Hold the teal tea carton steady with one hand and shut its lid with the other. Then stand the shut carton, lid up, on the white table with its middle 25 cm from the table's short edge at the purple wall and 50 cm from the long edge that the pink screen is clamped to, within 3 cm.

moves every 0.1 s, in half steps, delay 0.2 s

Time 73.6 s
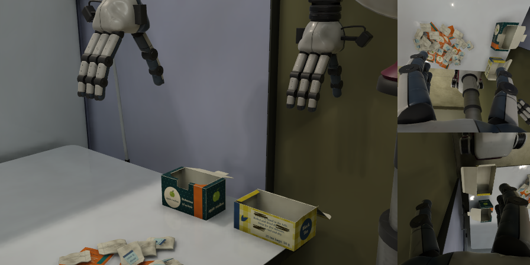C516 R560550474500600500433500426126t500425645i523574647m500574647r477574647e558415453 L467537447500600500567500574126t500576645i523426647m500426647r477426647e490423394

hold
R497500503
R486504510504504501500
R465510522507508504500e497508516
R439516537512512508500
R417520548515518511500e490520530
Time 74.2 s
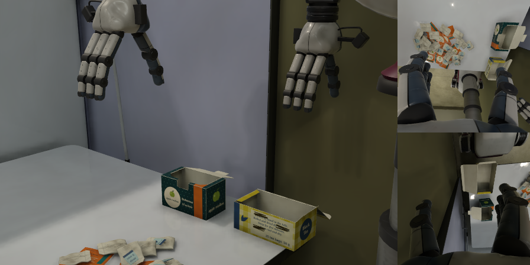C516 R557550475499600502431501427126t500425645i523574647m500574647r477574647e557415453 L467537446500600500567500574126t500576645i523426647m500426647r477426647e490423394

R398520555518526515500e490526537
R379520561519534519500e490532543
R368518561518542523500
R364514560514552521500
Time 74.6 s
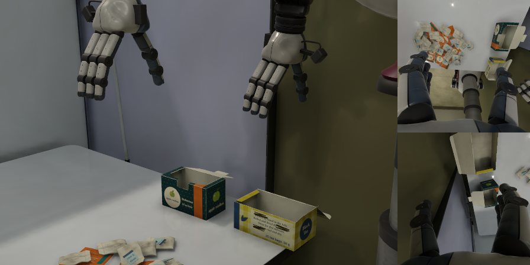C516 R538555486492599514420502440126t500425645i523574647m500574647r477574647e555420458 L467537446500600500567500574126t500576645i523426647m500426647r477426647e490423394

R363510556510560522500
R375508553505566523500
R387508541501570522500e475560525
R404508529494574517500e484562535 L499500497
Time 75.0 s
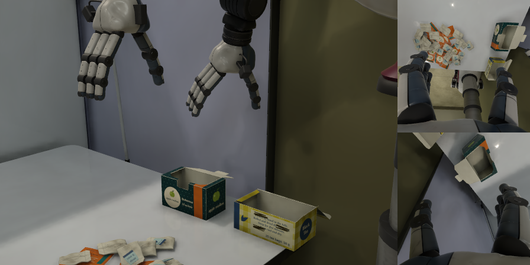C516 R510559499486595527403493476126t500425645i523574647m500574647r477574647e553430472 L468537447500600500567500574126t500576645i523426647m500426647r477426647e490423394

R424508525487576515500e488564536
R441508520482574511500e491562533
R454508512477570507500e496560530
R466508506475564506500e499556529
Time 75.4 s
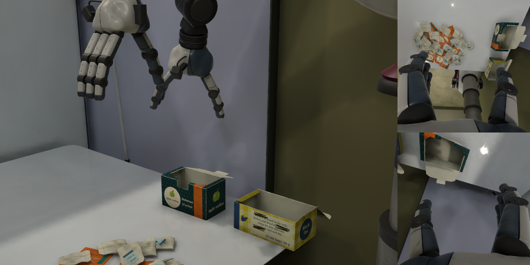C516 R492560505492596527407483532126t500425645i523574647m500574647r477574647e549444479 L468537447500600500567500574126t500576645i523426647m500426647r477426647e490423394

R476506503475556504500e502550526
R483502501476546503500
R489502501479536499500
R492500499484528499500
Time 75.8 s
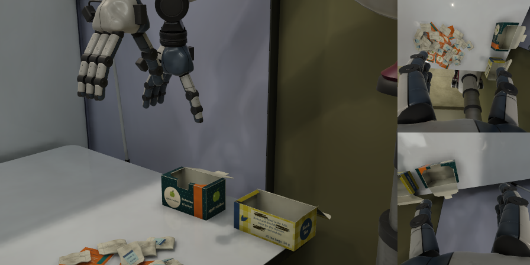C516 R485562506499599511432491572126t500425645i523574647m500574647r477574647e549457485 L467537447500600500567500574126t500576645i523426647m500426647r477426647e490423394

R496500499489518501500
hold
R500502500497502501500
hold
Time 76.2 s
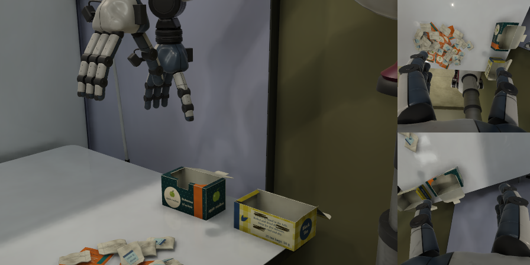C516 R483562505500600501446500584126t500425645i523574647m500574647r477574647e549462487 L467537447500600500567500574126t500576645i523426647m500426647r477426647e490423394

hold
hold
R500498500 L500498500
Re502502501 Le501502496
R500498500e504504501 Le504508493
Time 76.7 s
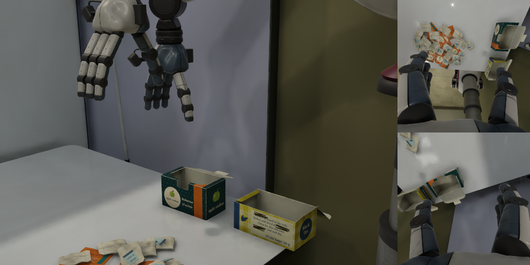C516 R483562505500600500446500584126t500425645i523574647m500574647r477574647e549463488 L467537447500600500567500574126t500576645i523426647m500426647r477426647e490423394

Re506508502 Le506512489
Re506508502 L500498500e506514487
Re506510500 Le507516485
R500498500e506510502 Le507518485
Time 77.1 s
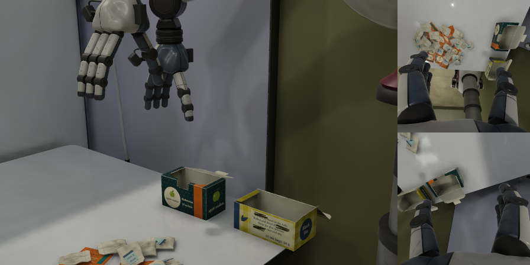C516 R483562506500600500446500584126t500425645i523574647m500574647r477574647e550464488 L467537447500600500567500574126t500576645i523426647m500426647r477426647e491424393

Re506510502 Le505518485
Re506510502 L500500500e504518487
R500500500e505510504 Le504518489
R500502500e503510503 Le503514491
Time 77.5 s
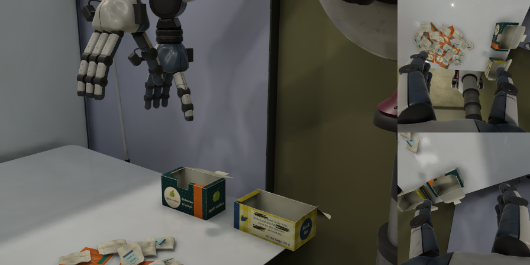C516 R483562505500600500446500584126t500425645i523574647m500574647r477574647e551465488 L467537447500600500567500574126t500576645i523426647m500426647r477426647e492428390

Re500506500 L500502500
hold
hold
hold
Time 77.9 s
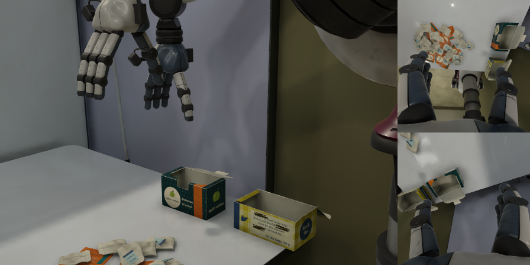C516 R483562506500600500446500584126t500425645i523574647m500574647r477574647e552467489 L467537447500600500567500574126t500576645i523426647m500426647r477426647e493431388

hold
hold
hold
hold
hold
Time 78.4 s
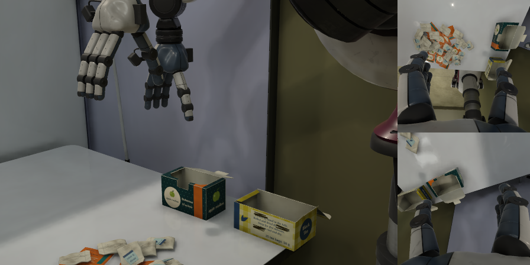C516 R483562505500600500446500584126t500425645i523574647m500574647r477574647e552467489 L467537446500600500567500574126t500576645i523426647m500426647r477426647e493431388

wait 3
L502502501503500499500t500499500i500501500m500501500r500501500
L501512503510504495500t500491500i500509500m500509500r500509500
L501526503520508492500t500488500i500512500m500512500r500512500
L503538503527510490500t500489500i500511500m500511500r500511500
L505542504532512487500t500491500i500511500m500511500r500511500
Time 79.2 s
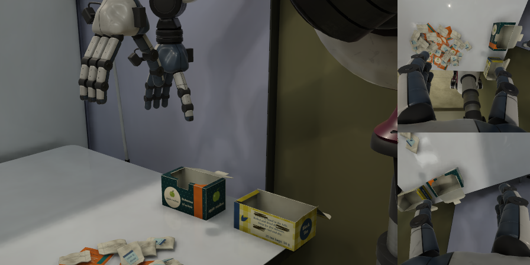C516 R483562506500600500446500584126t500425645i523574647m500574647r477574647e552467489 L468539447502600505569495572122t500571645i523431647m500431647r477431647e491432386

L508544503535512489500t500493500i500504500m500504500r500504500
L509546503537510491500t500494500i500504500m500504500r500504500
L512546502538508494500t500499500i500501500m500501500r500501500
L516546503540506494500t500495501i500506500m500506500r500506500
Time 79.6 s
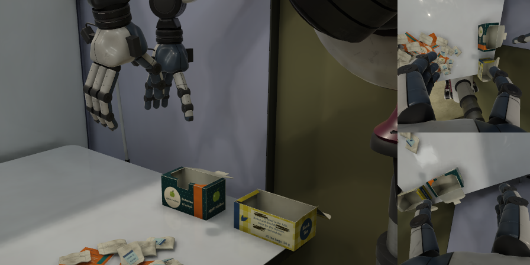C516 R483562506500600500446500584126t500425645i523574647m500574647r477574647e552467489 L469548448512595528573473562101t500560646i523442647m500442647r477442647e478436378

L518546502539506496500t500499499i500503500m500503500r500503500
L520548503538504500500t500498499i500499500m500499500r500499500
L524548504539502502500t500491500i500504500m500504500r500504500
L528548503540500505500t500499500i500500499m500500499r500500499
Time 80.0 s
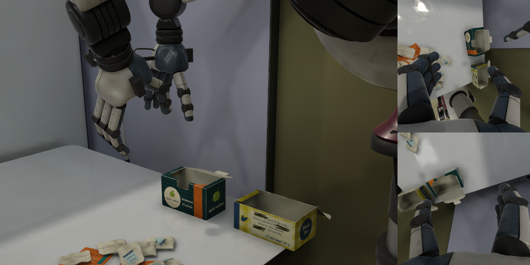C516 R483562505500600500446500584126t500425645i523574647m500574647r477574647e552467489 L473558450517583553575455548094t500557646i523446647m500446647r477446647e463447368

L533546502539498509500t500496500i500503500m500503500r500503500e458584488
L537548504537496510500t500503499i500498500m500498500r500498500e470582509
L544546506536492512500e480590529
L548546508535488516500
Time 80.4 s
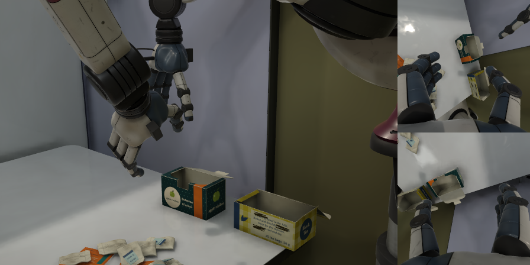C516 R483562505500600500446500584126t500425645i523574647m500574647r477574647e552467489 L479567451512566574578447534089t500554646i523447647m500447647r477447647e453464363

L554544509529484520500t500501500
L559544513524480523500
L566542518517476525500
L568540523508472526500
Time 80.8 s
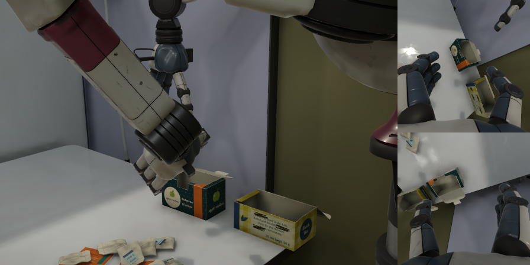C516 R483562505500600500446500584126t500425645i523574647m500574647r477574647e552467489 L489577453497548588581450530093t500556645i523445647m500445647r477445647e450483373

L567534526496470524500
L564528530487470521500
L557522532478472516500
L550520533473474510500
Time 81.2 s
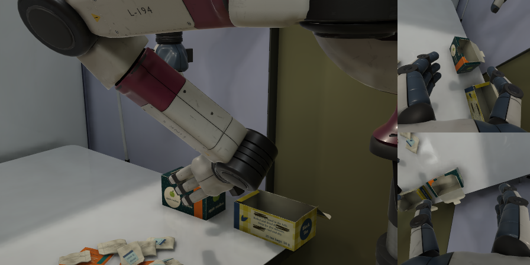C516 R483562505500600500446500584126t500425645i523574647m500574647r477574647e552467489 L503584458472543586582464545093t500556645i523445647m500445647r477445647e460503394

L544516533470476507500
L538512532469478504500
L534508530468480502500
L528508528466482499500
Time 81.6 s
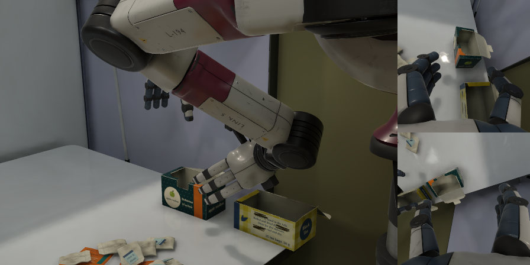C516 R483562505500600500446500584126t500425645i523574647m500574647r477574647e552467489 L512589465453556569574482565093t500556645i523445647m500445647r477445647e475511408

L522508524472486497500
L516504520478490497500
L509502511488494498500
hold
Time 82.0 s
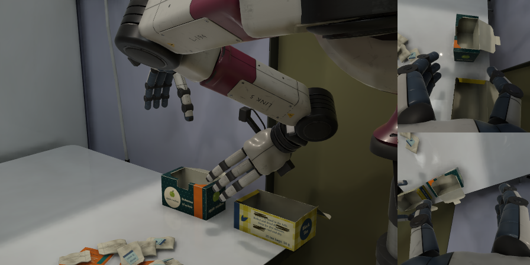C516 R483562506500600500446500584126t500425645i523574647m500574647r477574647e552467489 L518591470446569548565497576093t500556645i523445647m500445647r477445647e484512415

hold
L498500499500500500500
L497502503
L482518515
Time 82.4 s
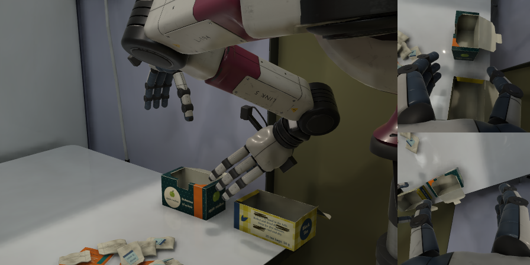C516 R483562505500600500446500584126t500425645i523574647m500574647r477574647e552467489 L519591471446571545563500577093t500556645i523445647m500445647r477445647e486512416

R500502500 L466538527500502500500
L456548532
L456550532
L462546532
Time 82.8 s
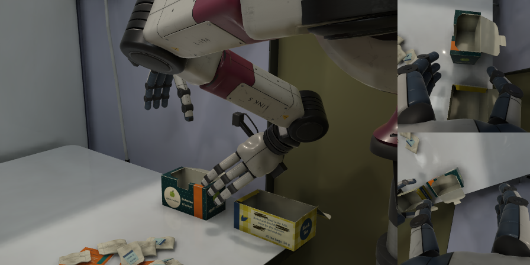C516 R483562505500600500446500584126t500425645i523574647m500574647r477574647e552467489 L514596475446571545564500577093t500556645i523445647m500445647r477445647e486514416

L470542528t500495500i500504500m500504500r500504500
R500502500 L477532520t500488500i500512500m500512500r500512500
L484522511t500488500
L491512508i500512500m500512500r500512500
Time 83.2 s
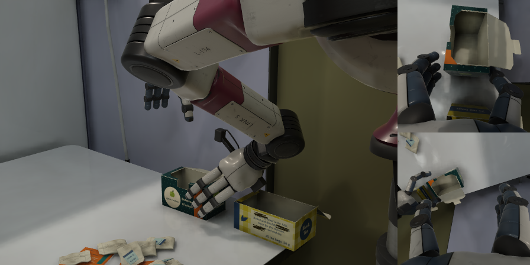C516 R483562505500600500446500584126t500425645i523574647m500574647r477574647e552468489 L506606481445571545564500577090t500554645i523447647m500447647r477447647e486519415

L496504505t500495500i500511500m500511500r500511500
Lt500496500i500505500m500505500r500505500
L500500500t500507500i500501500m500499500r500499500
Lt500501500m500500499r500500499
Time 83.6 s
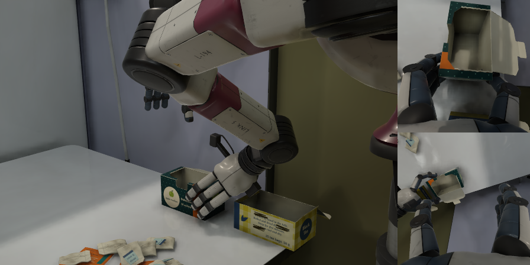C516 R483562505500600500446500584126t500425645i523574647m500574647r477574647e552468489 L504608483446571545564500577068t500546645i523460647m500460647r477460647e486521414

Lt500495500i500502500m500503500r500503500
L500496500t500488499i500507499m500508499r500508499
R500502500 L497476497503502505500
R500504500501500498500 L490452492507506511500t500489499i500508499m500508499r500508499
R500504500 L482438477514512515500i500508499
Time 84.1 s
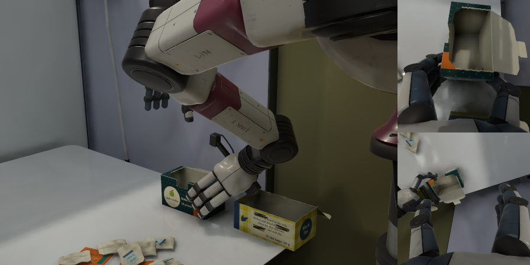C516 R483563505500600500446500584126t500425645i523574647m500574647r477574647e552468489 L504607482446571545564500577067t500546645i523462647m500462646r477462646e486520414

R500506500 L473436460519516519500
R500506500 L469454441520518521500
R500506500 L467476428521520520500
R500506500 L469492416522522518500
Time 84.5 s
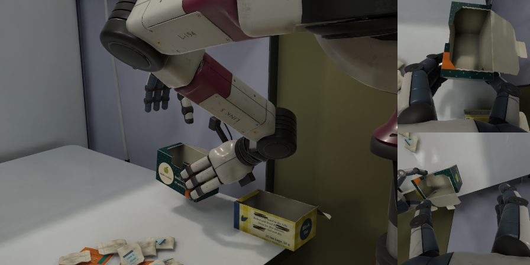C516 R483564506501600500446500584126t500425645i523574647m500574647r477574647e552468489 L499594476443558558571500570065t500546645i523463646m500463646r477463646e480512412

L475498411522520518500
R500504500 L485496423518518515500
L494490443515514511500
R500502500 L496492469
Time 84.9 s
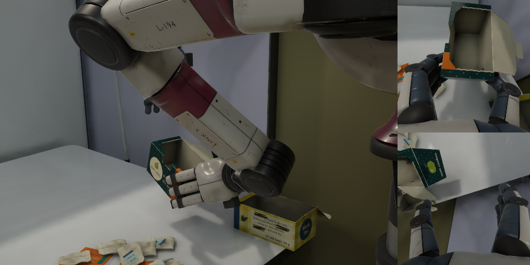C516 R483565505501600500446500584126t500425645i523574647m500574647r477574647e551469489 L494592459447541574582500558065t500546645i523463646m500463646r477463646e472510406

L499498489504502501500
L501502498502500501500
hold
R501506498
